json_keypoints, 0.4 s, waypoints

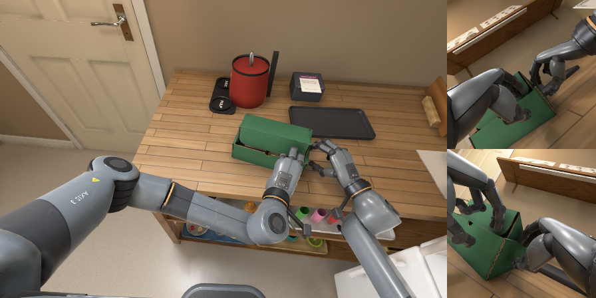R 518 -265 63, 70 41 -59, 62 7 78, 35, tips 17 21 124, 26 73 125, 6 73 125, -13 40 66. L 475 -186 72, 72 -27 -64, -59 25 -77, 36, tips 16 -21 123, 26 -73 125, 6 -75 125, -13 -40 66. Base. Head 2 52. Camera 123 3 592, 62 2 -79, 3 -100 0
{"right": {"points": [434.5, -314.4, 133.4, 501.3, -266.9, 41.5, 535.3, -263.1, 84.8], "thumb": [17.0, 21.0, 123.9], "index": [25.9, 72.8, 124.6], "middle": [5.6, 72.7, 124.7], "ring": [-13.1, 40.0, 66.5]}, "left": {"points": [388.3, -153.3, 149.1, 457.9, -179.1, 50.7, 491.1, -193.1, 93.9], "thumb": [16.4, -21.1, 123.5], "index": [25.9, -72.7, 124.6], "middle": [5.6, -75.0, 124.6], "ring": [-13.1, -39.9, 66.5]}, "base": [0.0, 0.0, 0.000], "head": [0.034, 0.909]}

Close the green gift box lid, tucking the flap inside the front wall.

{"right": {"points": [435.8, -314.9, 129.4, 505.8, -267.0, 42.1, 531.3, -263.9, 73.8], "thumb": [17.1, 21.0, 123.9], "index": [25.0, 63.7, 122.9], "middle": [5.6, 72.6, 124.6], "ring": [-13.3, 40.7, 65.7]}, "left": {"points": [389.0, -153.1, 141.5, 459.1, -179.5, 43.7, 492.0, -193.3, 87.2], "thumb": [16.6, -21.5, 123.5], "index": [25.8, -72.9, 124.6], "middle": [5.6, -76.4, 125.2], "ring": [-13.3, -40.0, 65.1]}, "base": [0.1, 0.0, -0.001]}
